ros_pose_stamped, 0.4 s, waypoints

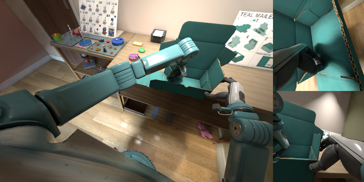R 579 -196 890, 65 38 -65, 76 -34 56, 59, tips 13 7 125, 21 80 126, 4 82 125. L 646 -1 817, 1 47 -89, -68 65 33, 0, tips 13 -34 124, 20 -47 124, 5 -47 122. Base. Camera 186 29 1230, 54 24 -81, 40 -92 0
right_pose: {position: {x: 0.5794, y: -0.1957, z: 0.8900}, orientation: {x: 0.707, y: 0.570, z: 0.413, w: 0.062}}
right_gripper: {position: 0.0591}
right_thumb: {thumb_x: 0.0135, thumb_y: 0.0073, thumb_z: 0.1246}
right_index: {index_x: 0.0210, index_y: 0.0805, index_z: 0.1256}
right_middle: {middle_x: 0.0041, middle_y: 0.0824, middle_z: 0.1254}
left_pose: {position: {x: 0.6458, y: -0.0011, z: 0.8173}, orientation: {x: -0.355, y: 0.904, z: 0.221, w: 0.092}}
left_gripper: {position: 0.0000}
left_thumb: {thumb_x: 0.0125, thumb_y: -0.0340, thumb_z: 0.1242}
left_index: {index_x: 0.0196, index_y: -0.0470, index_z: 0.1237}
left_middle: {middle_x: 0.0048, middle_y: -0.0472, middle_z: 0.1224}
base: {forward: 0.0000, left: 0.0000, turn_left: 0.000}

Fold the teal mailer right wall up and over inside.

right_pose: {position: {x: 0.5779, y: -0.1887, z: 0.8938}, orientation: {x: 0.608, y: 0.631, z: 0.476, w: 0.078}}
right_gripper: {position: 0.0583}
right_thumb: {thumb_x: 0.0155, thumb_y: 0.0093, thumb_z: 0.1245}
right_index: {index_x: 0.0207, index_y: 0.0819, index_z: 0.1256}
right_middle: {middle_x: 0.0041, middle_y: 0.0826, middle_z: 0.1253}
left_pose: {position: {x: 0.6425, y: 0.0044, z: 0.8016}, orientation: {x: -0.353, y: 0.901, z: 0.239, w: 0.082}}
left_gripper: {position: 0.0005}
left_thumb: {thumb_x: 0.0179, thumb_y: -0.0629, thumb_z: 0.1128}
left_index: {index_x: 0.0188, index_y: -0.0339, index_z: 0.1166}
left_middle: {middle_x: 0.0046, middle_y: -0.0436, middle_z: 0.1200}
base: {forward: 0.0001, left: -0.0001, turn_left: 0.000}
